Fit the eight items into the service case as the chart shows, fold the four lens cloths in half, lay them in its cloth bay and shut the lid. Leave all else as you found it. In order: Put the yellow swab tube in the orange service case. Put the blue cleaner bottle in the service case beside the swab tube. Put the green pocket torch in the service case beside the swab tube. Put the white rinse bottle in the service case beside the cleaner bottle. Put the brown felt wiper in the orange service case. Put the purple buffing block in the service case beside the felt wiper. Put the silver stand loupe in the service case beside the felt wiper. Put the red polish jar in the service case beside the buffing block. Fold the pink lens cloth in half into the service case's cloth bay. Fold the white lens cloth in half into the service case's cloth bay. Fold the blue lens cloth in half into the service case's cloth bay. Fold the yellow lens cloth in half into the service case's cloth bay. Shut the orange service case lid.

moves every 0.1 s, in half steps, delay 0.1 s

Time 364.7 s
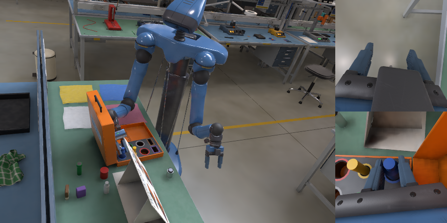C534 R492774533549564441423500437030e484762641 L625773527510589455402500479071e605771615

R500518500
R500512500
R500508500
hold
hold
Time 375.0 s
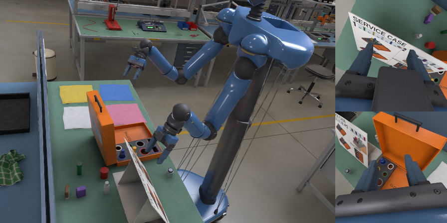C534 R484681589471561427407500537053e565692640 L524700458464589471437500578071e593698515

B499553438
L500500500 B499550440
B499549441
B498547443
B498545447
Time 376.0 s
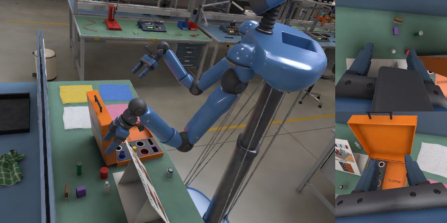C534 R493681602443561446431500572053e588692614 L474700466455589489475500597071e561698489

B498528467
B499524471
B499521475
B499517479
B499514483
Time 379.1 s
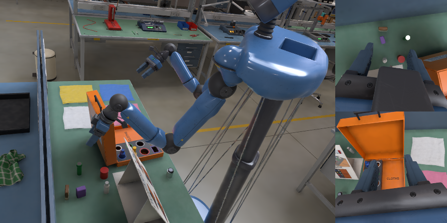C534 R498681606435561456444500583053e593692602 L456703477454589498495500600070e546699483

L482570528498524496496
L479578532498526496493
L479582532500528496500
L481582530500528496497
L479582530498528496500
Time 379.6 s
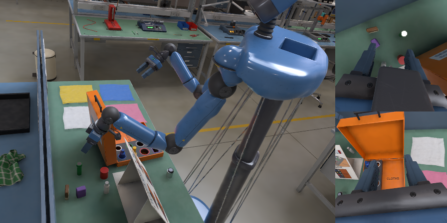C534 R498681606435561456444500583053e593692602 L451724484459591507519501598058e549700485

L479582532498528496497
L479580532500528496500
L481580532499528494496
L479580530498528496500
L479580530498528496500
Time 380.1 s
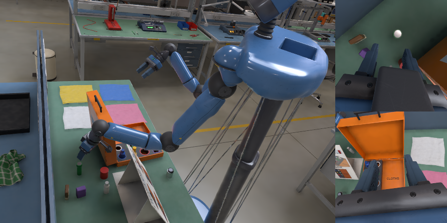C534 R498681606435561456444500583053e593692602 L445747493466593516545501589051e545698486

L482572526500526496500
L486560523500522496497
L489542515498514498500
L493524509500508500500
L498510504500504500500
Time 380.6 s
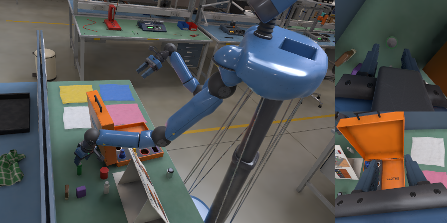C534 R497681606435562456444500583053e593692602 L440764499473594521561500579048e535693487

hold
hold
hold
hold
L498504500
L498508502
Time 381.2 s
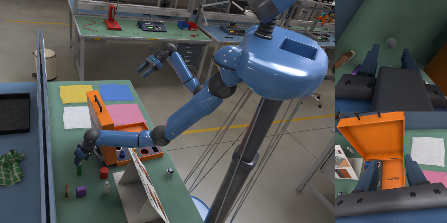C534 R498681606435561456444500583053e593692602 L440764500473594521562500578048e534692487

L496516504
L495524507
L493532507
L491534507500500500497
L491532507500500500497
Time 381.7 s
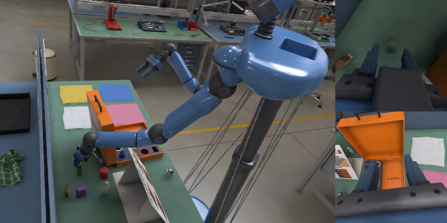C534 R498681606435561456444500583053e593692602 L439770501473594521562500578048e530690487

L493526507
L496518504
L498512502
hold
hold
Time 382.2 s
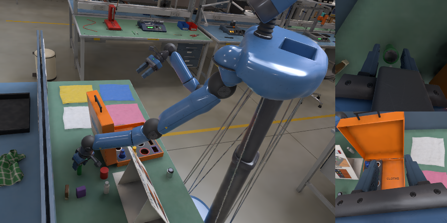C534 R498681606435562456444500583053e593692602 L437777502473594521562500578045e523684488

hold
hold
L500500500500500500496
hold
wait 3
L500498500500500500496
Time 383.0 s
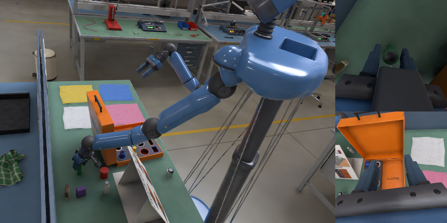C534 R498681606435561456444500583053e593692602 L437777502473594521562500578041e523684488

hold
L500500500500500500496
hold
L502498500500500500496
hold
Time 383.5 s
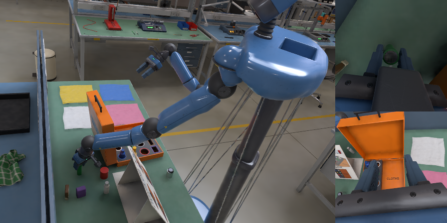C534 R498681606435561456444500583053e593692602 L437777502473594521562500578033e523684488

L500500500500500500496
L500500500
L500498500500500500496
hold
hold
L502490498
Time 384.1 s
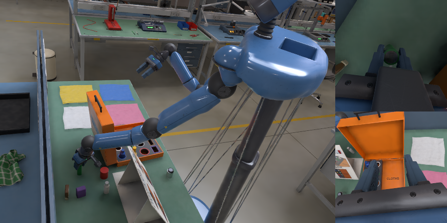C534 R498681606435562456444500583053e593692602 L437777502473594521562500578029e523684488

L504478496
L511464491502498502500
L521448486502496504500
L530434481502494504500
L536426479504492504500
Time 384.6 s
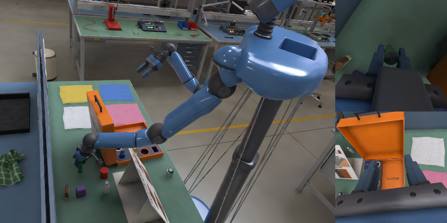C534 R497681606435562456444500583053e593692602 L439769500472593522561500579029e532691487

L538426481504492504500
L539426483504494504500
L539426487504494504500
L541426488505494506500
L544428494503494506500
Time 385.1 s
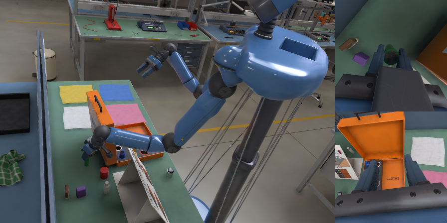C534 R498681606435561456444500583053e593692602 L450749495467591523555499583029e549700485

L544428500502494504500
L547428506502494504500
L549430508502496504500
L549432512502498504500
L552434518502498504500
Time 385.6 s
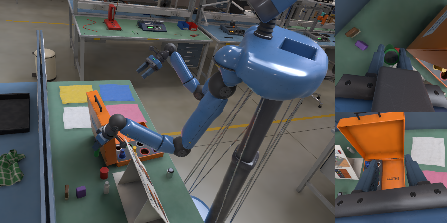C534 R498681606435561456444500583053e593692602 L462729495461589523551500586029e560703486

L552436522502498502500
L552438524502498502500
L555440527502500504500
L555444533
L554450543500504502500
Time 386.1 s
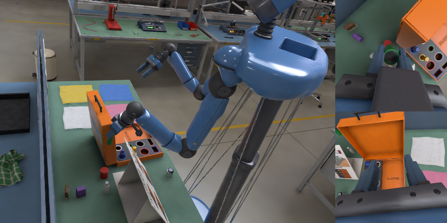C534 R498681606435562456444500583053e593692602 L477712501457587524549501587029e568705487

L553460552500506502500
L550478562500508500500
L542496571500510500500
L533518573500512498500
L526538570498512496500
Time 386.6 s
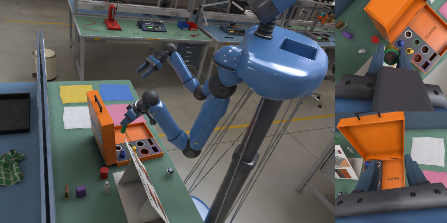C534 R498681606435562456444500583053e593692602 L491703516458587526554502584029e574706489

L520552565498512496500
L513560559498514496500
L509564553498514496500
L508566549498512496500
L506570550498512496500
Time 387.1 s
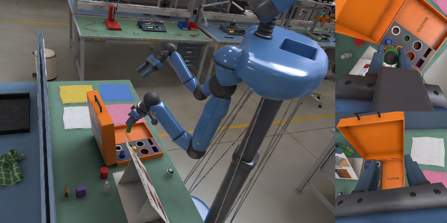C534 R498681606435562456444500583053e593692602 L496718534464589528564502577029e579706489

L504572548498512496500
L504570546497512494500
L504570546497512494500
L504570546496512496500
L502570544496512496500
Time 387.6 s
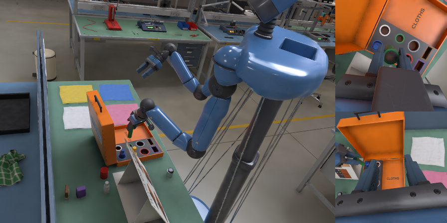C534 R498681606435562456444500583053e593692602 L497738547472592528572501569029e579706489

L502570544497512494500
L502572542497512494500
L501564534498510496500
L502556526498506498500
L501540514
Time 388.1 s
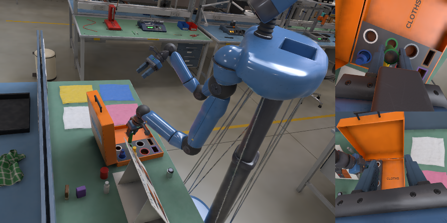C534 R498681606435562456444500583053e593692602 L497758559479594528579500561029e573706494

L502524502500502500500
L502510500
hold
hold
hold
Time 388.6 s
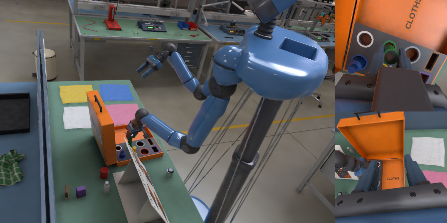C534 R498681606435561456444500583053e593692602 L498764560480594528580500559029e572705495

L500502500
L500506500
L500512500
L500516500
L500518500
L500520500
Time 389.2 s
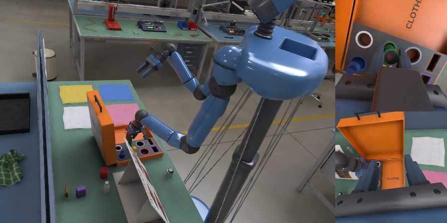C534 R498681606435561456444500583053e593692602 L497767561480594528580500559029e572705495

L500520500
L502520500
L500518500
L500516500
L500512500
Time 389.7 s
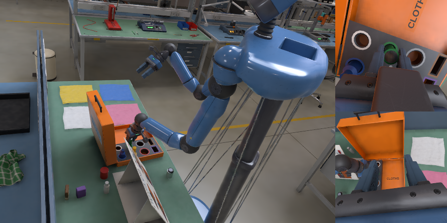C534 R498681606435561456444500583053e593692602 L498773561480594528580500559029e572705495

L502508500
hold
L502506498
hold
hold
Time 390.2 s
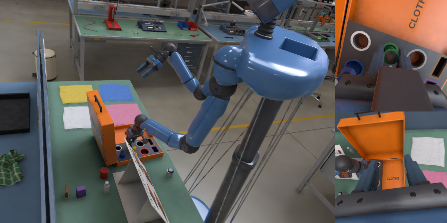C534 R498681606435561456444500583053e593692602 L497774561479594528580500559029e572705496

L502502500
L502500500498500498515
hold
L500500498500500500500
hold
hold
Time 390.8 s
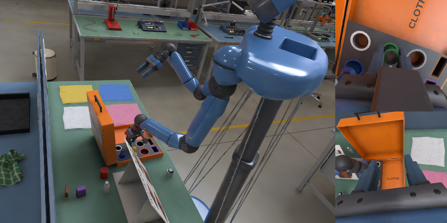C534 R498681606435561456444500583053e593692602 L497774561480594528580500559036e571705496

hold
hold
hold
L502498500
L502490500
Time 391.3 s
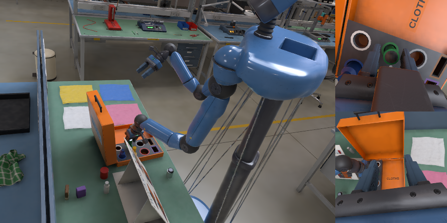C534 R498681606435561456444500583053e593692602 L497774560480594528580500559044e571705496

L504478496
L505460492
L505444486500498500500
L504432474500494500500
L499426464500490500500
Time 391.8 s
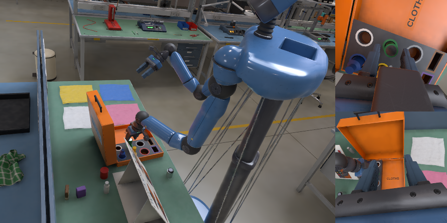C534 R498681606435561456444500583053e593692602 L498765559479594528580500560044e574706494

L496424458500486502500
L496424456500486502497
L494426454500486502500
L494428454500486500500
L494428452500484500500
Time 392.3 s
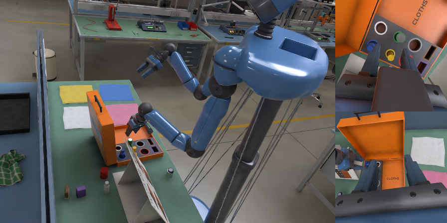C534 R498681606435561456444500583053e593692602 L498745547475593526572501569044e578706490

L492428451500484502500
L489432447500486502500
L487434443500484500500
L482442437500484500500
L478450434498484500500
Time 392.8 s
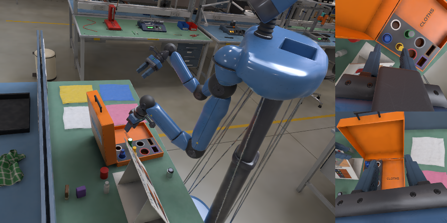C534 R498681606435561456444500583053e593692602 L495725533471593522561501579041e577706489

L472464428498484498500
L467476423498482496497
L463492421498482496500
L461506423497484494500
L461522427495484488500
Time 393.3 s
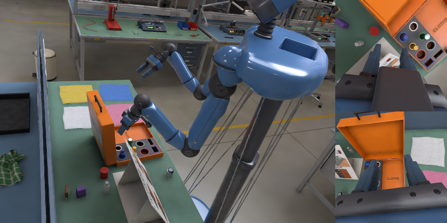C534 R498681606435561456444500583053e593692602 L487717513469594516548500588040e571705489

L464538433493484485500
L468552439492484481500
L475560444492486479500
L484566451492486475500
L490570459492486473500
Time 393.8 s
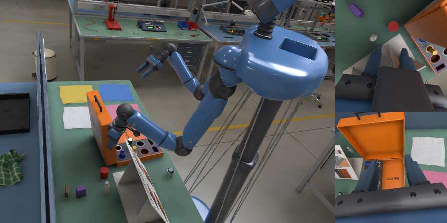C534 R498681606435561456444500583053e593692602 L478728495483598508535499594038e561704488

L497568464491488471500
L501566468491490471500
L504564472491490471500
L504562474491492471500
L504558474491492469500
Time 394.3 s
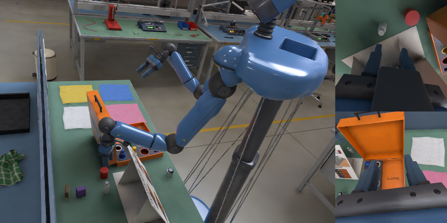C534 R498681606435561456444500583053e593692602 L477747485511599500524498597038e550700486

L506556475491492471500
L506550479492492473500
L504542482494492476500
L503528486497496484500
L503518492497498492500
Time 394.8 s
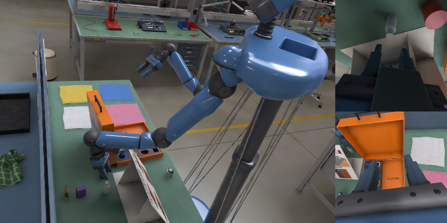C534 R498681606435562456444500583053e593692602 L478762479538592495516499599038e534692485

L504508498498498496500
hold
hold
hold
L500504500
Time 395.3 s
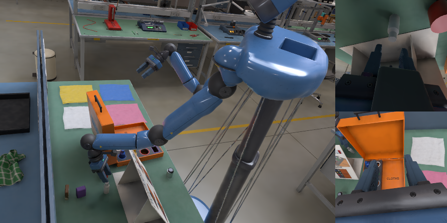C534 R498681606435561456444500583053e593692602 L479765477542591494514500599038e531690484

L500508500
L502514500
L502522500
L502528498
L502530498500500500497
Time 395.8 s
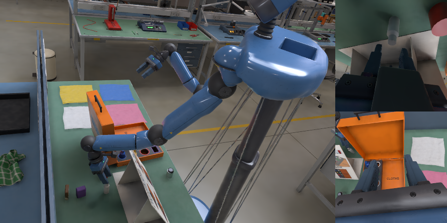C534 R498681606435561456444500583053e593692602 L479768478542591494514500599038e530689484

L502530500500500500497
L502526500500500500497
L502516500
L502508500
L502504500
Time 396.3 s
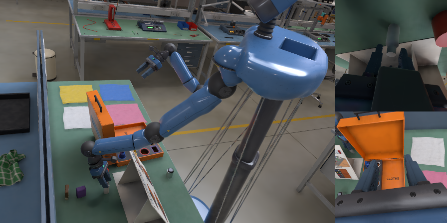C534 R498681606435562456444500583053e593692602 L479775477542590494514500599035e526686484

hold
L500500500
L500500500500500500495
hold
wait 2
L500498500500500500495
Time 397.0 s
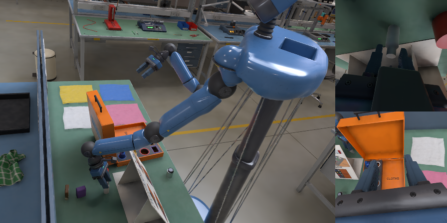C534 R498681606435562456444500583053e593692602 L479776477542590494514500599031e526686484

hold
L500500500500500502495
hold
L502500500500500500495
hold
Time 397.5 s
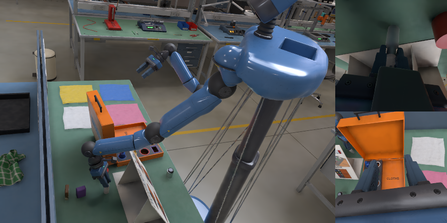C534 R498681606435561456444500583053e593692602 L479776477541591494514500599021e527687484

L500500500500500500495
hold
L500500500500500500495
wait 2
L500490500
L500480500502502500500
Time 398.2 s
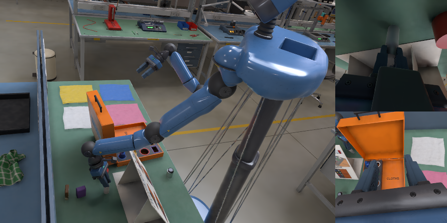C534 R498681606435561456444500583053e593692602 L479776477542591494514500599018e526686484

L498466502503508506500
L496452504503514512500
L501444506503520516500
L501440508504522518500
L499442510504522520500
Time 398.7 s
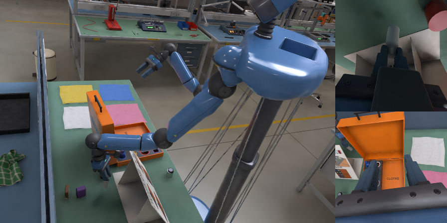C534 R498681606435562456444500583053e593692602 L479764478532595492526500596018e537694485

L499446512504524520500
L501448512504524520500
L503446512504522520500
L505446514502522520500
L505446514502524520500
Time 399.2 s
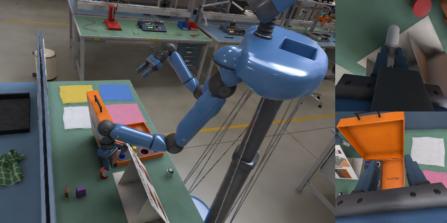C534 R497681606435562456444500583053e593692602 L479749482511599490546504589018e551701487

L507446515502524520500
L509448515502522520500
L512448517502522520500
L512448517502522520500
L512446519502524520500
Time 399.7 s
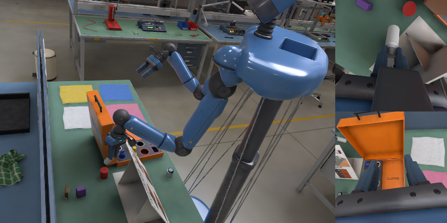C534 R498681606435561456444500583053e593692602 L481734486489599492563513576018e562704488

L514446521502524518500
L518448523500524518500
L520448524500524518500
L523450528500524518500
L523450530500524518500
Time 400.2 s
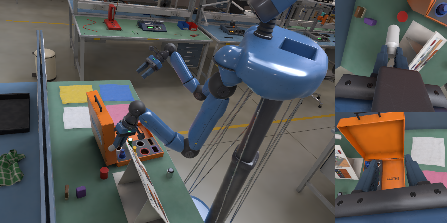C534 R498681606435561456444500583053e593692602 L486719492470595497576526560018e571705488

L523454534499526516500
L525458538497528514500
L524464542497528512500
L522472546495528508500
L519486551493528507500
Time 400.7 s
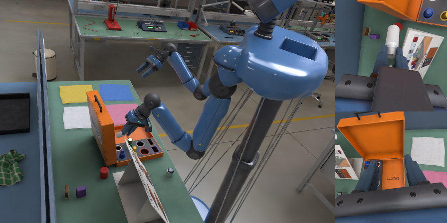C534 R498681606435561456444500583053e593692602 L493708503457590504584538539018e578706488

L513498553490528503500
L507512554488528499500
L501524552486526495500
L494536551485524493500
L490544549483524491500
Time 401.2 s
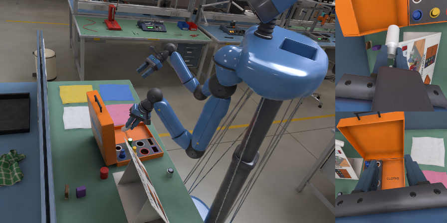C534 R498681606435561456444500583053e593692602 L495711517458591505591541511018e578706489

L488550547481522490500
L486552545481522490500
L486554541481522490500
L485556539481520492500
L485558539479520492500
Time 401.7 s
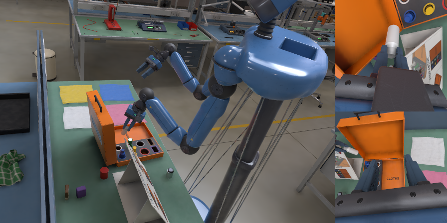C534 R498681606435562456444500583053e593692602 L491725530468595495594531485018e571705494

L485558537479520490500
L485558537479518490500
L485558537479518492500
L483558538479520492500
L483558538477520492500
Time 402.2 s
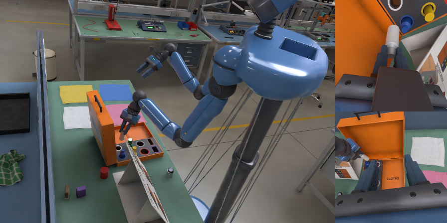C534 R498681606435562456444500583053e593692602 L487742540474595481591517462018e564703502

L483558538477518492500
L483558536479518492500
L487556529483514493500
L490552523488512495500
L495538512
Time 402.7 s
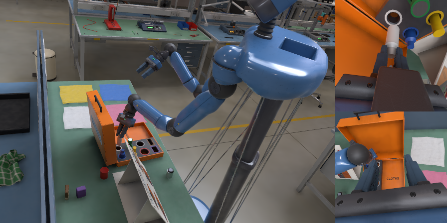C534 R498681606435562456444500583053e593692602 L482758550477591466585501447018e554697514

L500524504498502500500
L502512498
hold
hold
hold
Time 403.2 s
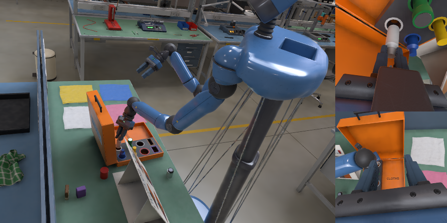C534 R498681606435561456444500583053e593692602 L482763551477591465583500445018e552695517

L500502502
L500506502
L502510502
L502516502
L500518500
L500518500
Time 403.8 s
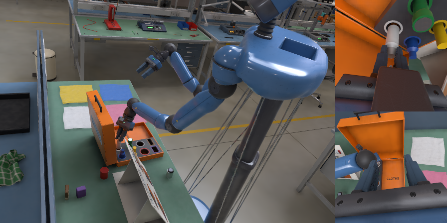C534 R498681606435561456444500583053e593692602 L482766551477591465583500445018e551695517

L500520500
L500522500
L500520500
L502516500
L500512500
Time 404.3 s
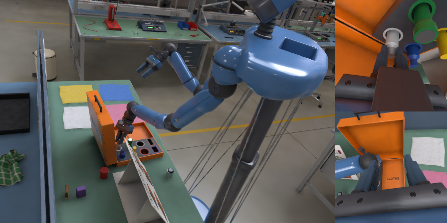C534 R498681606435562456444500583053e593692602 L482771551477591464583500445018e550694519

L500508500
hold
hold
L502500500
L502498500500500500516
